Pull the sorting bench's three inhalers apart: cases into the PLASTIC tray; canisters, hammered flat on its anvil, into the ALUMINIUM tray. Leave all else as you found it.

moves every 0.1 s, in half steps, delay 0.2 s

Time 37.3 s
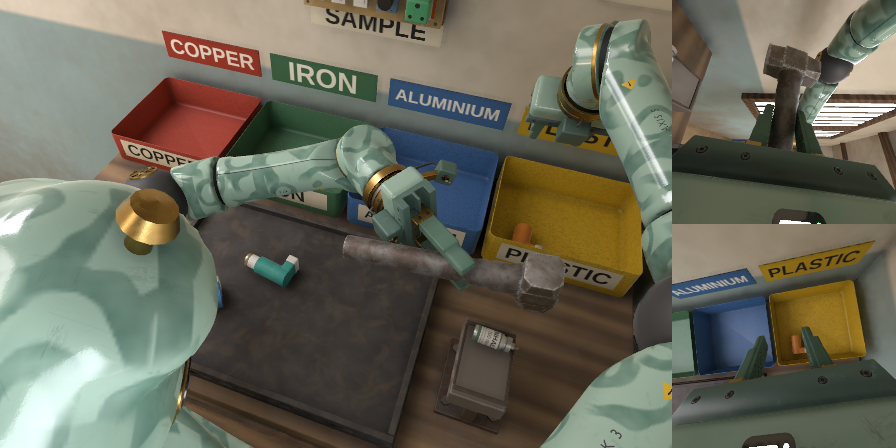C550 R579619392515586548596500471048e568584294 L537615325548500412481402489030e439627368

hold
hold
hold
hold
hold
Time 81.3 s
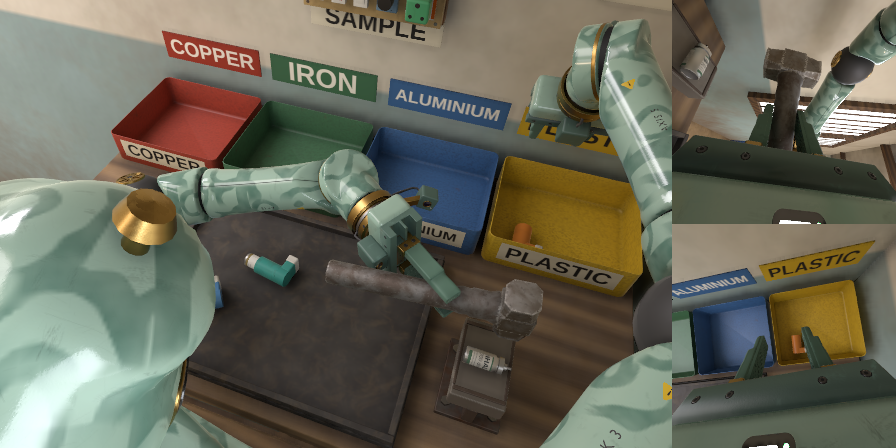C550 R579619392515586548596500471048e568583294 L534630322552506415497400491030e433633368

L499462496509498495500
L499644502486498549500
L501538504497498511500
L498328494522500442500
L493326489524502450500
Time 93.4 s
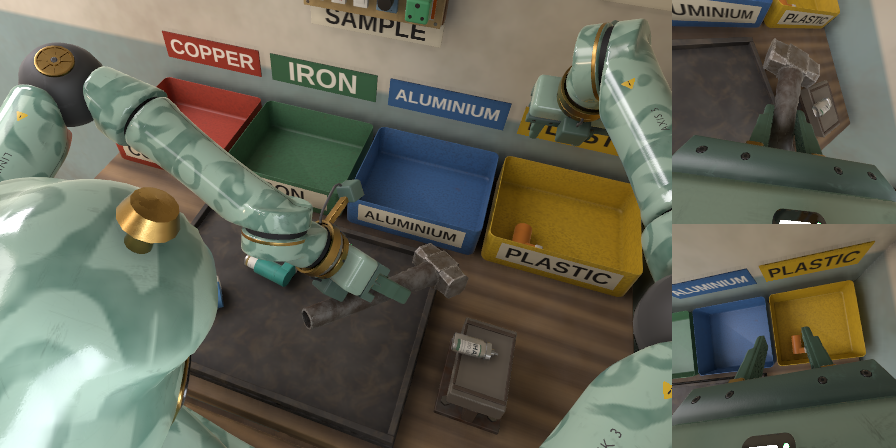C550 R579619393515586548596500471048e568583294 L523650343569572508551459424028e425584373

L500516506516468500500e560496469
L500516506516468500500e563498465
L498520507517466502500e566500460
L496518509519468503500e566500453
L492524510520472507500
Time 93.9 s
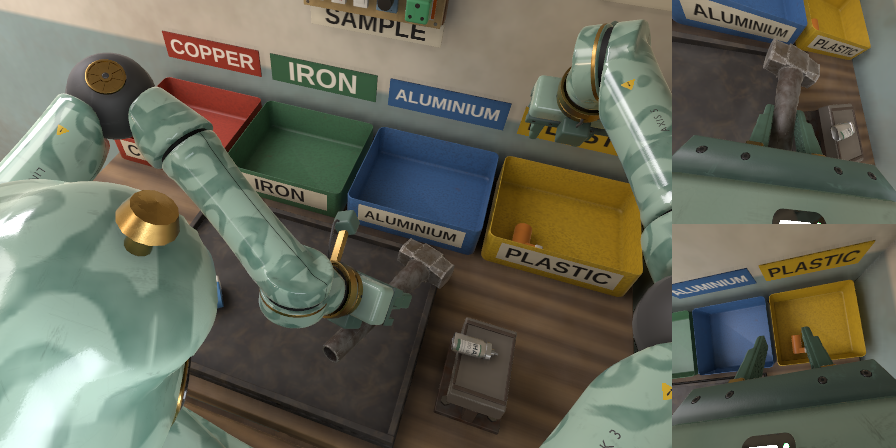C550 R579619392515586548596500471048e568584294 L523657346559570539574471439028e441583366

L489532513523474508500
L489538513523478508500
L492536508518486504500
L494530502511492501500
L494520500
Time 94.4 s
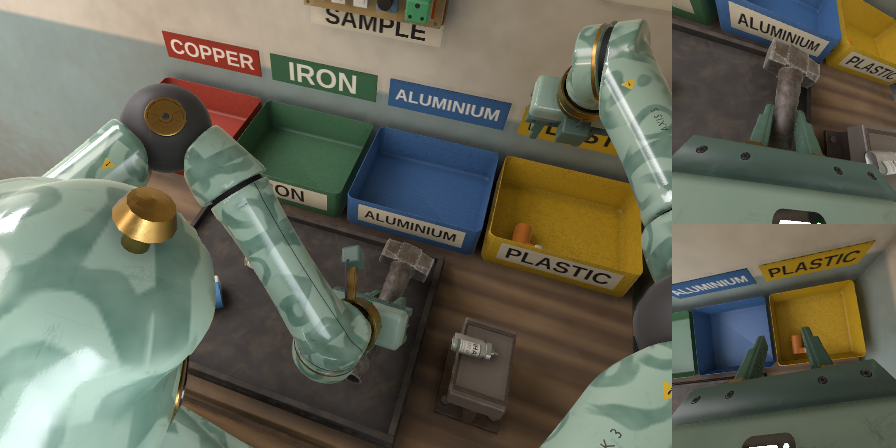C550 R579619392515586548596500471048e568583294 L522666350540565564589487457028e458586354

L496516499507498504512
L498506501
hold
hold
hold
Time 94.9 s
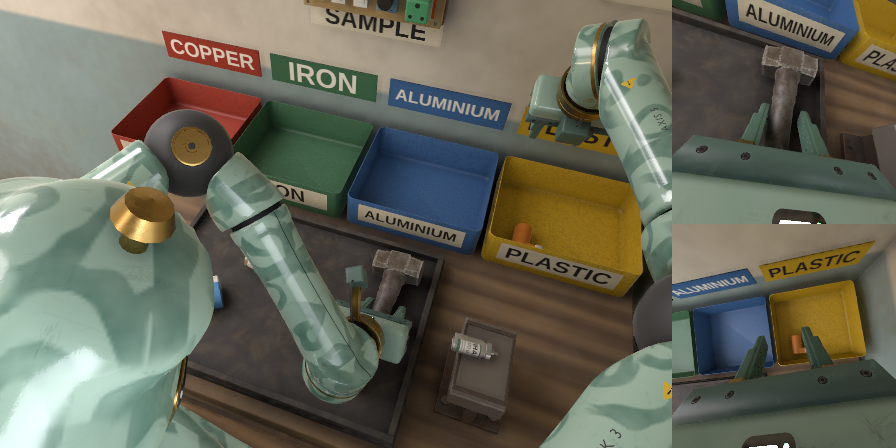C550 R579619392515586548596500471048e568583294 L521672350536563569591492460040e462590351

hold
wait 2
L500500500
L501502502
L501502502
hold
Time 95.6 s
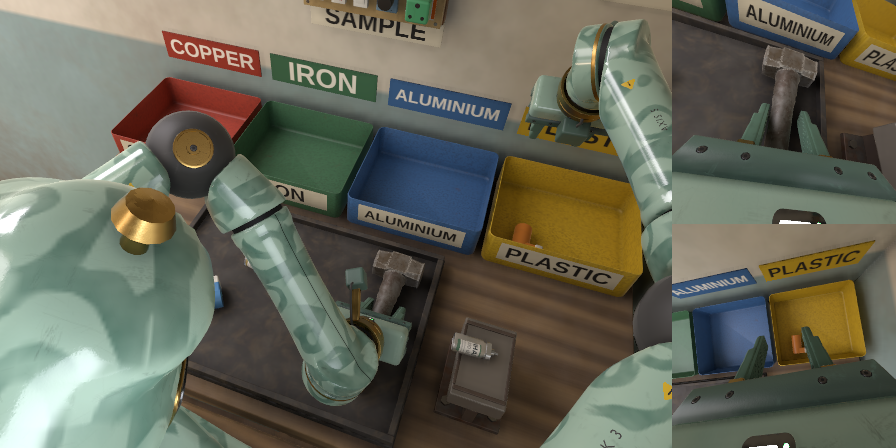C550 R579619392515586548596500471048e568583294 L521673350536562570591492460040e462590351

hold
L496482493
L494466485500504500500
L498450478501512502500
L505440472499520504500
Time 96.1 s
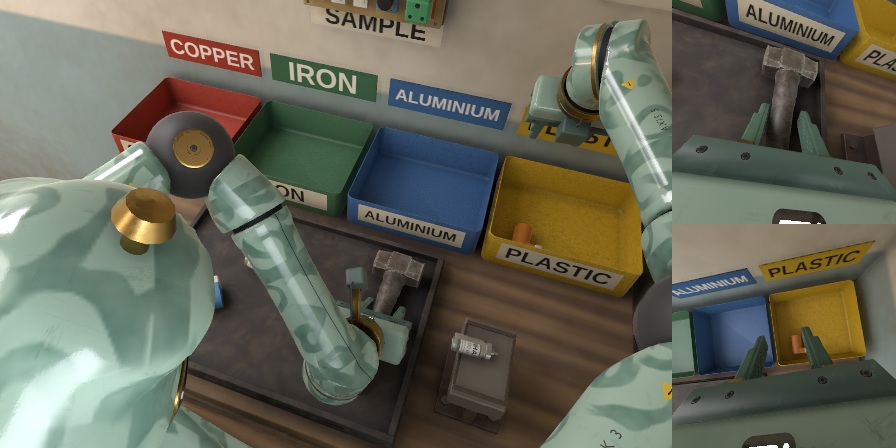C550 R579619392515586548596500471048e568583294 L521672350536562570591492460040e462589351

L517448471498528507500
L525462477498532509500
L528472480499534511500
L526478483499534511500
L524480483496534509500
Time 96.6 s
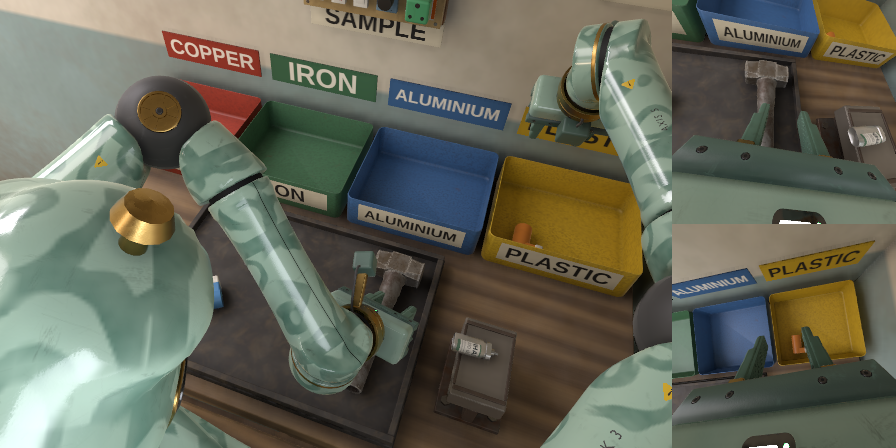C550 R579619392515586548596500471048e568583294 L524659343546565560581496442040e457580352

L522480482496536507500e472488520
L519482485496534507500
L516482483496534507500
L516482483496534507500
L514484484496534507500
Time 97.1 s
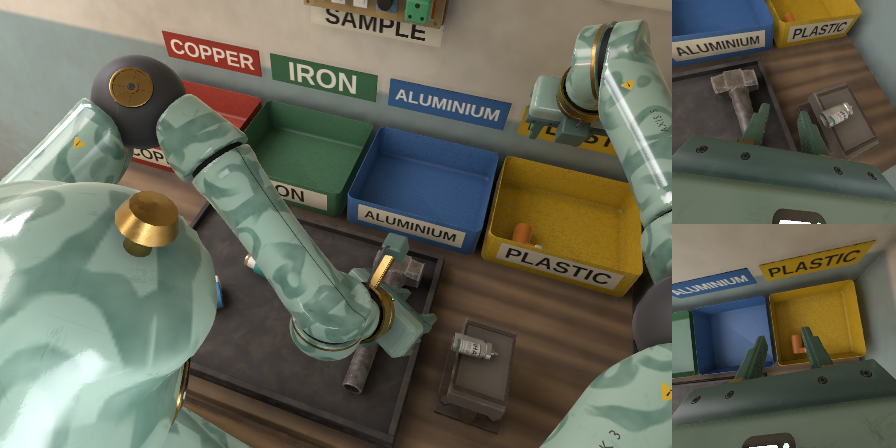C550 R579619392515586548596500471048e568584294 L530654339557571541558500419040e451577357

L514484482496534509500
L514484482496534509503
L516482481498534507500
L516484481498536507500
L516486481498536507500e498498501
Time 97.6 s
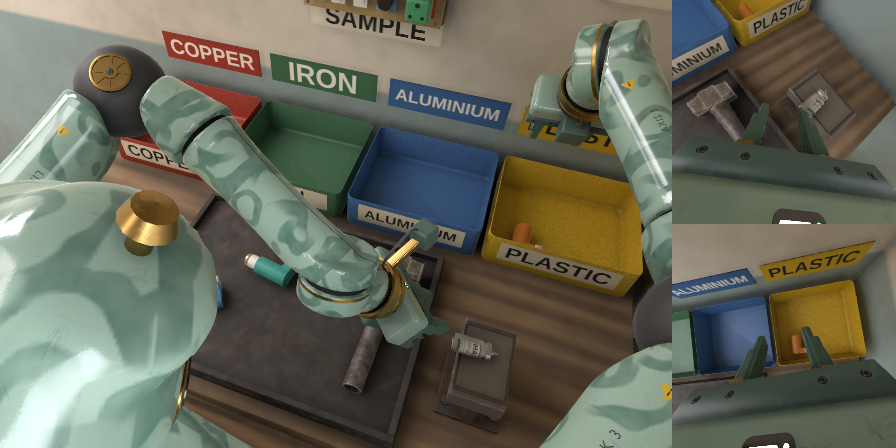C550 R579619392515586548596500471048e568584294 L535649334561577519529501404040e446577361

L516486481500536506500
L513488480499536504500
L513490480499536502500
L512490484501534502500
L510492483501534502500
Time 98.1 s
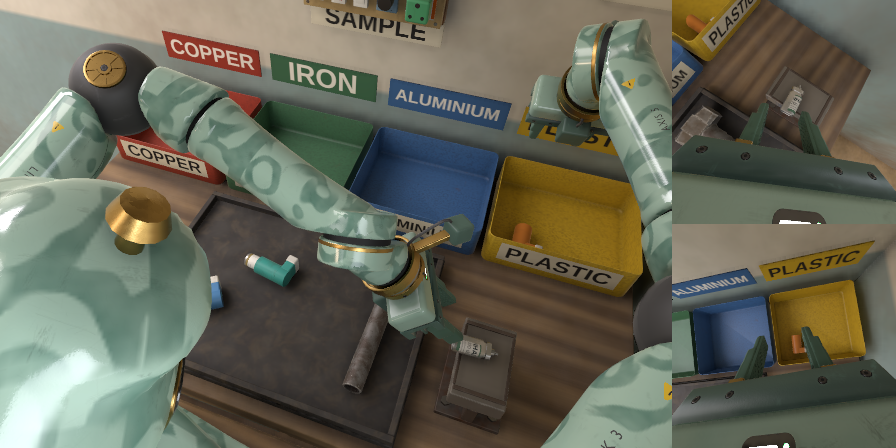C550 R579619392515586548596500471048e568583294 L539646329559581497496500400043e445577361

L508494483501528502500
L505494488500520500500
L500498494500510500500
L499498498
hold
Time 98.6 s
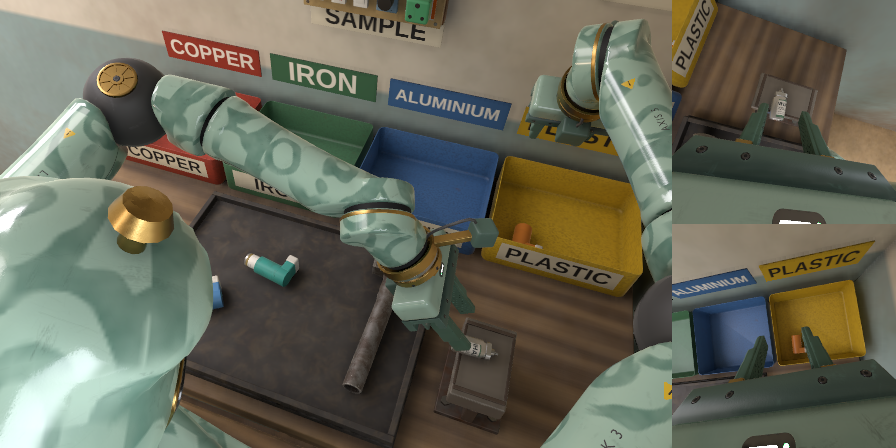C550 R579619392515586548596500471048e568583294 L542644325555582481469499405043e446582363

hold
L504512501502498499500
L511526501502496499496
L516540500501494502500
L519548501501492502500
L516544500502494499500
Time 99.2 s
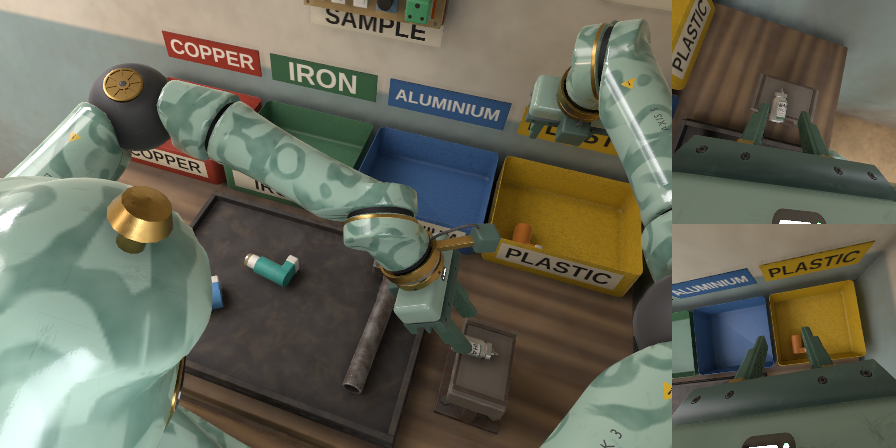C550 R579619392515586548596500471048e568583294 L543646325555582482469500405039e448584362

L513532501
L508520498500498500500
L504512499
L502506499
hold
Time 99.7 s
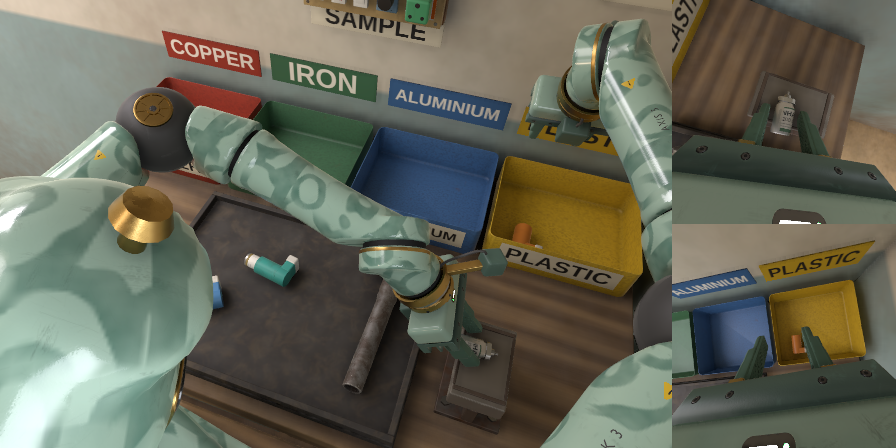C550 R579619392515586548596500471048e568583294 L547657325555582485473500404039e453589360

hold
L499500498500500500461
hold
hold
hold
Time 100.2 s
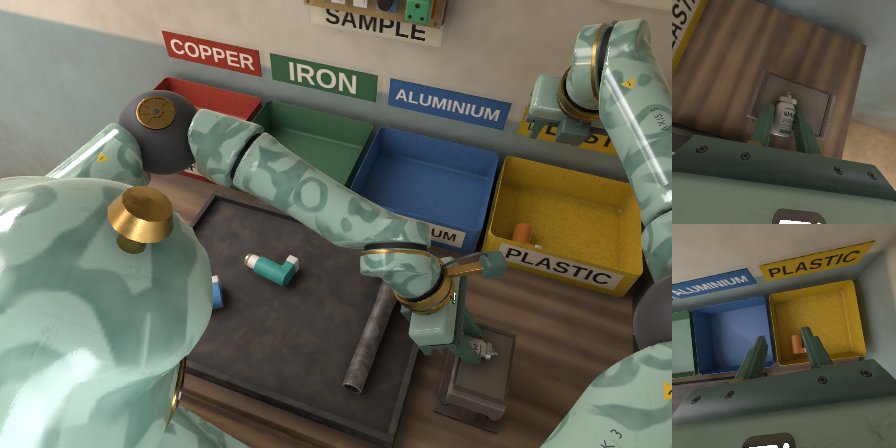C550 R579619392515586548596500471048e568583294 L548657325555582485473500404026e453590360

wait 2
L499494498
L501488496500502500500
L508484483500510500500
L515488471500516500500
L514502474500512500500
L507512486499506498500
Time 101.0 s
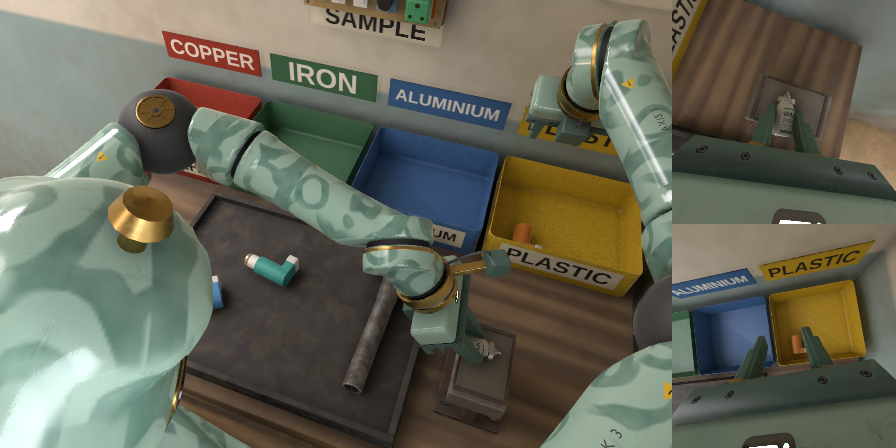C550 R579619392515586548596500471048e568583294 L548656324554582483470500405026e454590359

L501512496
L498506499500500500510
L499502498
hold
hold
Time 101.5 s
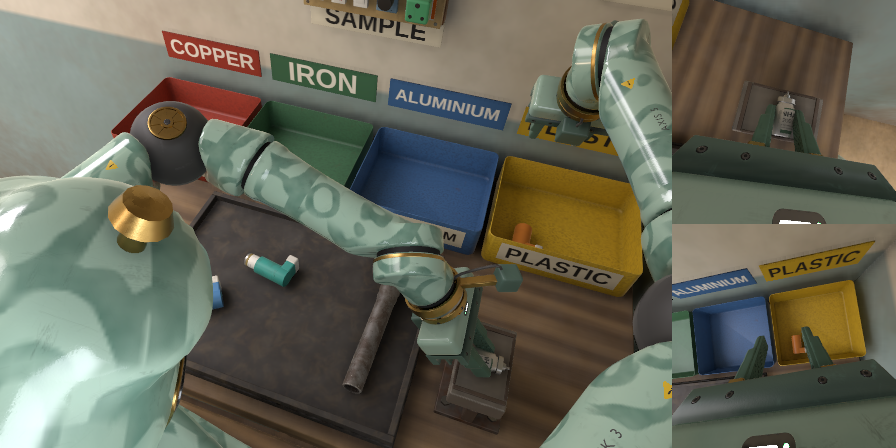C550 R579619392515586548596500471048e568583294 L550657320554582480465500406031e456592358

hold
hold
L498486501
L497472503502496499500
L489468507501486498500
L483472515501476496503
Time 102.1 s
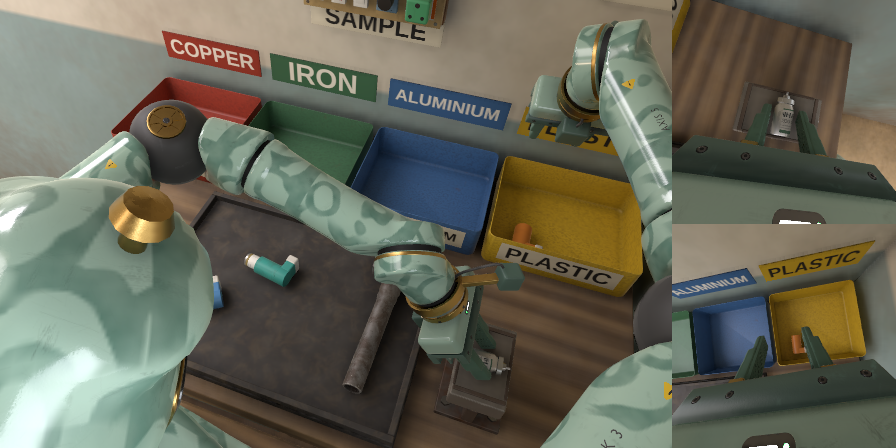C550 R579619392515586548596500471048e568583294 L550656320553582480465500406036e456592358

L481486524502470493500e484456500
L480498532502466493500
L473502538500466494500
L466504544500466492500
L462506543503466489500
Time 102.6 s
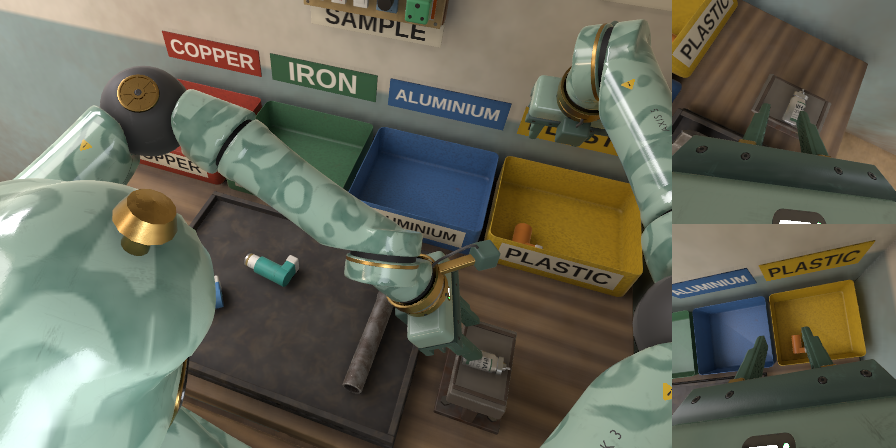C550 R579619392515586548596500471048e568584294 L546652327560580496490503401039e452582358

L461508539505466488503
L464508528506466490500
L466508521504466491500
L471506516504466491500e508496492
L473506514504464493500
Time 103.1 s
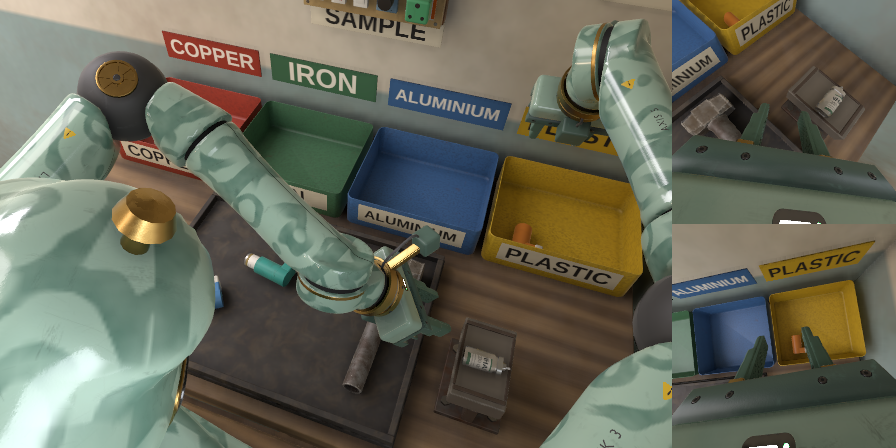C550 R579619392515586548596500471048e568583294 L535654337566573519522505403042e445580362

L475506509504464493500
L477506506502464493500
L479508506501464496503
L479508506501464496500
L481508505501466496500
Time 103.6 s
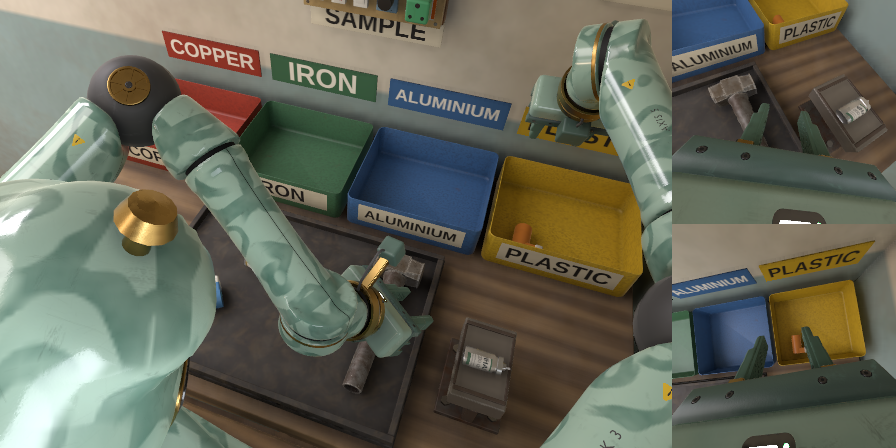C550 R579619392515586548596500471048e568584294 L529656340560568542554505416043e449579359

L480508503499466498500
L479510506499464498500
L477510508499464498500
L477510508498464499500
L477510508498466499500
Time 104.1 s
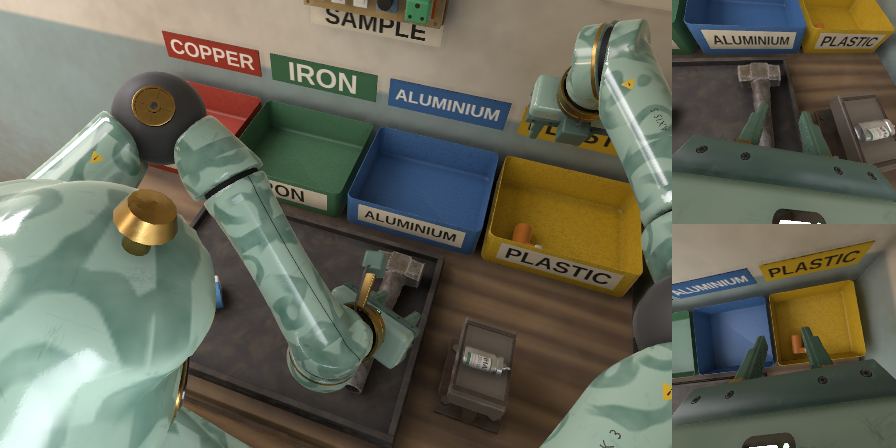C550 R579619392515586548596500471048e568584294 L523658342545566560579503438045e456580353

L479508508498472499500
L486504508499480498500
L493502504500490500500
hold
hold
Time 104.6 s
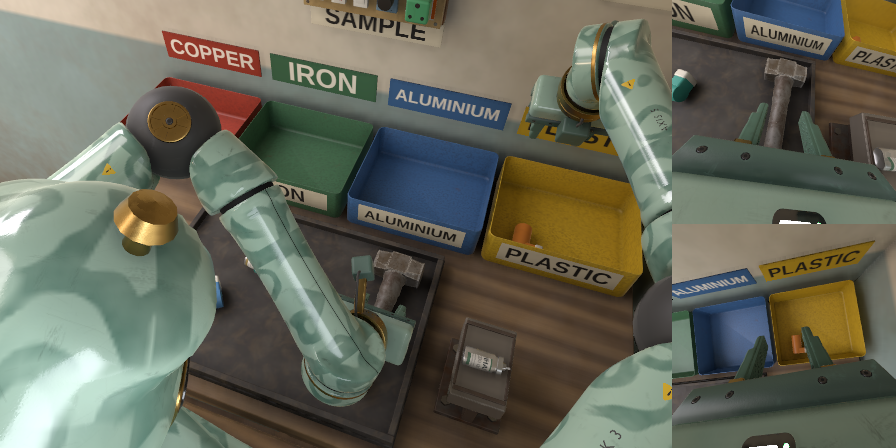C550 R579619392515586548596500471048e568584294 L518660344530566569592500460045e460582350

L499508504
L501522510500500500497
L503538520499500498500
L506548523499500498496e504530507
L507544525
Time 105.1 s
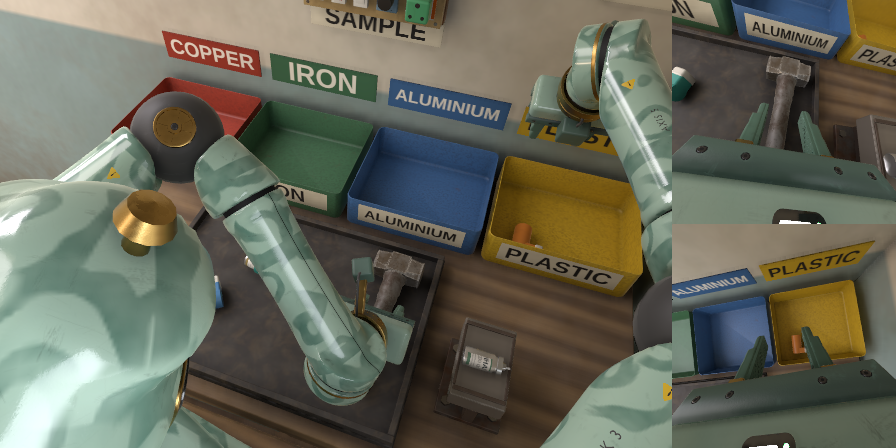C550 R579619392515586548596500471048e568584294 L519664346529566569592501460042e461584350

L506532521
L504520515
L503512510
L501506504
hold
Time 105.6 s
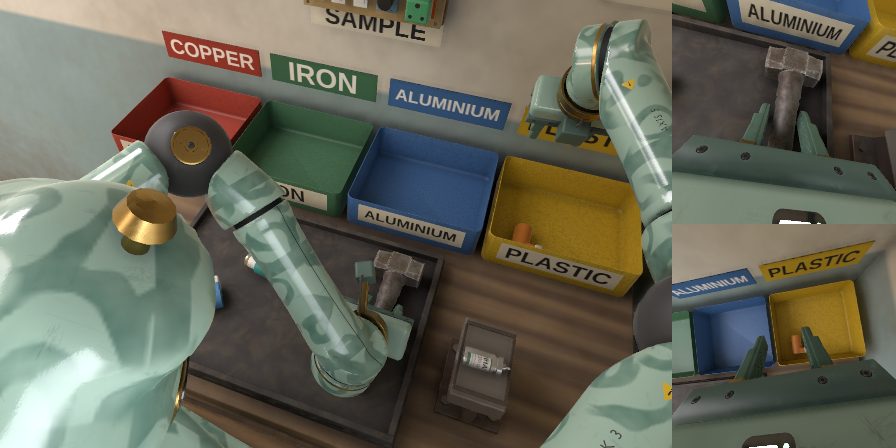C550 R579619392515586548596500471048e568583294 L520673352530566569592500460039e461591352

hold
L499498498500500500461
hold
hold
hold
hold
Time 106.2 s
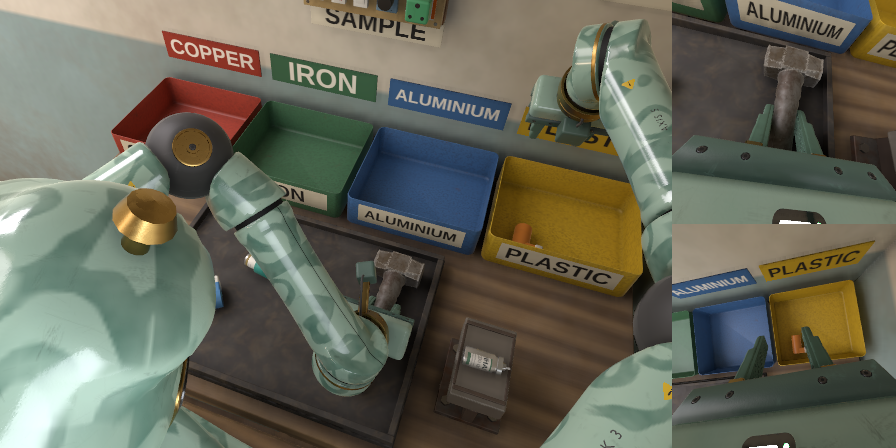C550 R579619392515586548596500471048e568583294 L521674352530566569592500460030e461592352

hold
L500476500498500499500
L501454498495504497500
L507436494492512492500
L510432485489522489500
L512434484486526485500
L513450486486528485500
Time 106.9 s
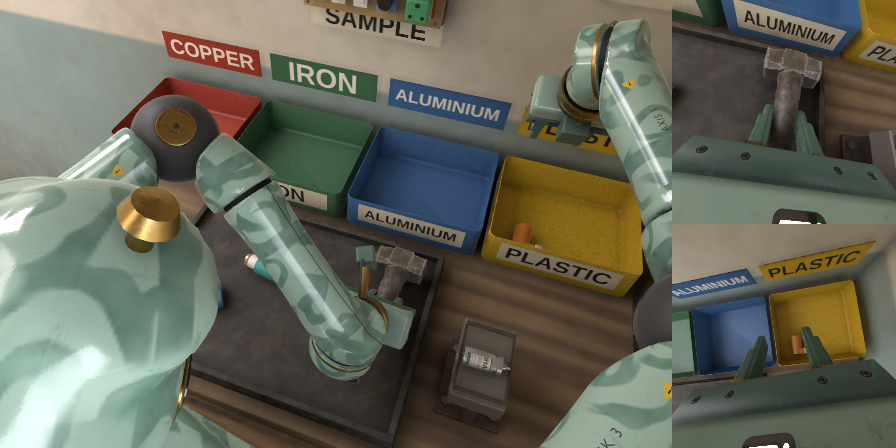C550 R579619393515586548596500471048e568583294 L521667351533570563590496456030e456587356

L512464491486530487500
L510470489486530487500
L508470490486528487500
L508470490486528487500
L505472488485528490500e451516526
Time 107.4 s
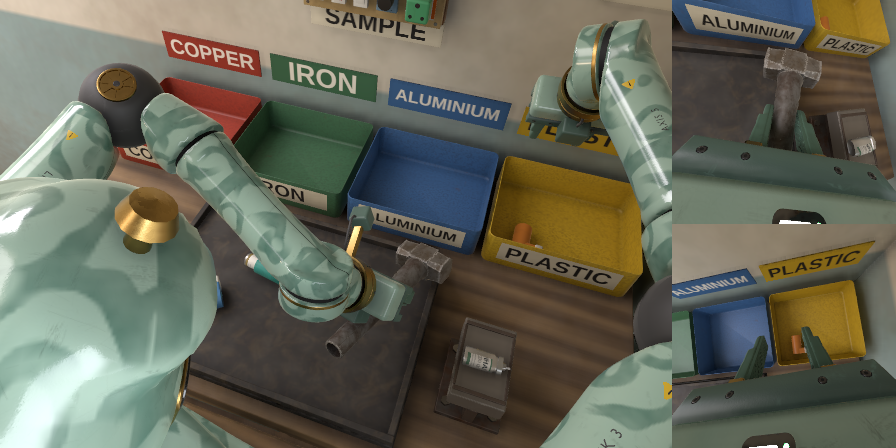C550 R579619392515586548596500471048e568583294 L524657348555575537573478436030e440587368

L505472486485530490500e456512520
L502472485482528488500e457514518
L500470484480526489500e460514515
L500468484480526489500e466512511
L501466481480526487500e468516511
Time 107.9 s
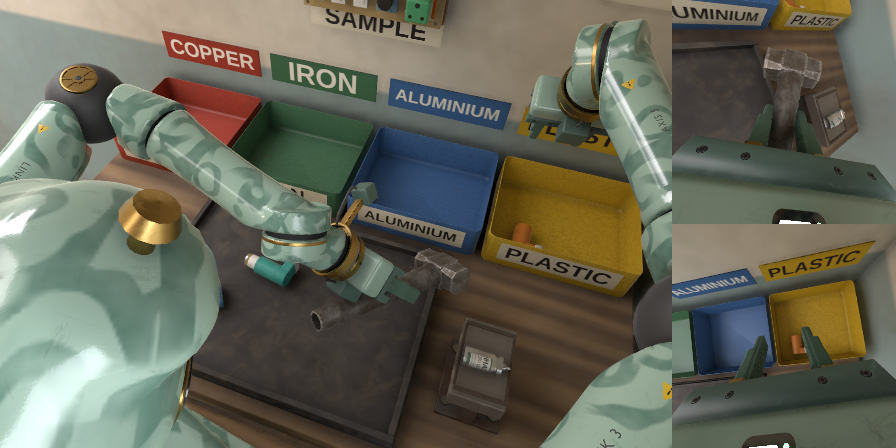C550 R579619392515586548596500471048e568584294 L526651344566575505551460424030e427591374

L501466479478522487500e473520509
L501466481476520488500e479524508
L503464479476520486500e482538509
L503464479475520484500e486550508
L502462477475520484500e491556505
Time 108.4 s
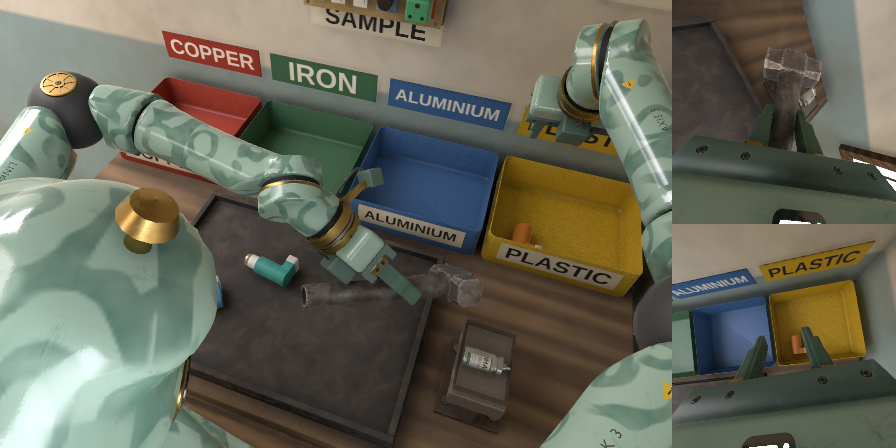C550 R579619392515586548596500471048e568583294 L526644339569567472529440426030e420596377

L504460476475520484500e498558501
L505460474473520484500e507560496
L510460475472518487500e514556492
L510458475472518487500e522552488
L509456473470520487500e526548487
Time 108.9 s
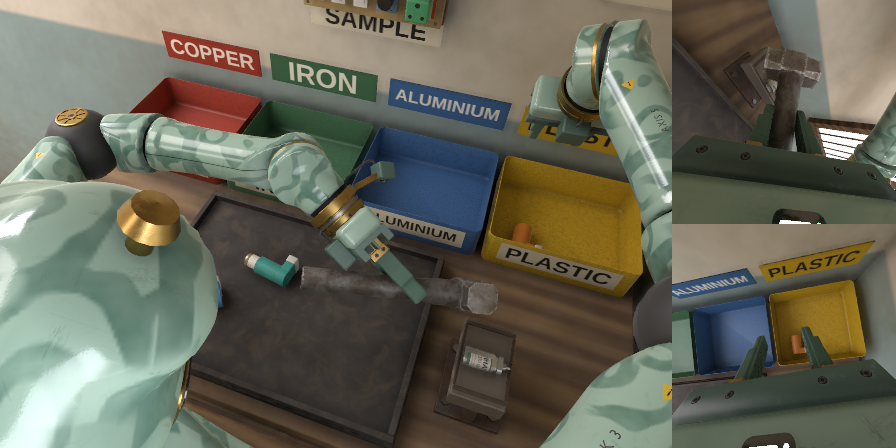C550 R579619392515586548596500471048e568584294 L527635332566549443507420440030e419611378

L512454474470520487500e531542484
L514454476470518489500e535536482
L512452476470518489500e538532480
L511454478470518489500e537528478
L508462483475514490500
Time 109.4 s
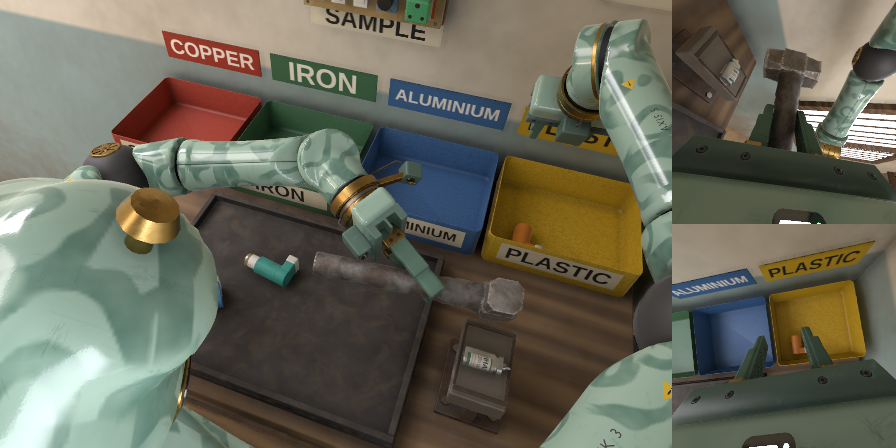C550 R579619392515586548596500471048e568584294 L531624326556524421490407464030e427622374

L503472489483510492500
L500482494490506494500
hold
hold
hold
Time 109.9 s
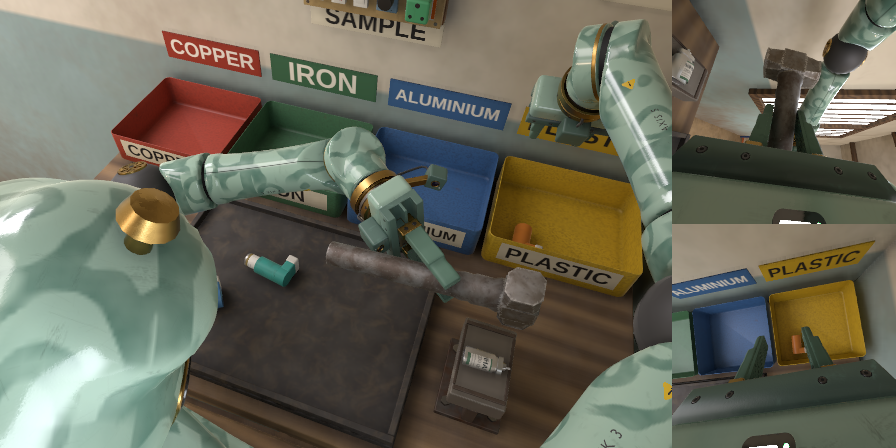C550 R579619392515586548596500471048e568583294 L533616322547506412482403484030e435626370

L496506493494492493500
L497538490487486499500
L499650498477490539500
L501718504472496567500
L500544500493500512500
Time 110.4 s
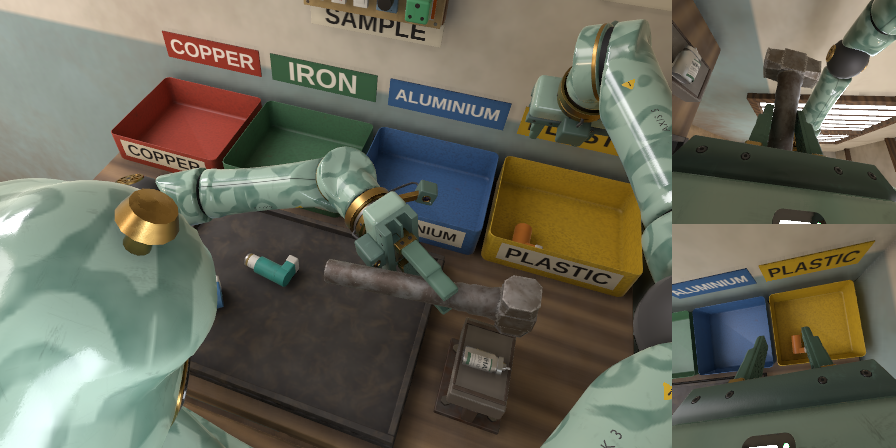C550 R579619392515586548596500471048e568584294 L533624321552503415487401489030e432631369

L496348493520500449500
L497462497508500492500
L496644501484500548500
L499538502494500510500
L498326494520500443500
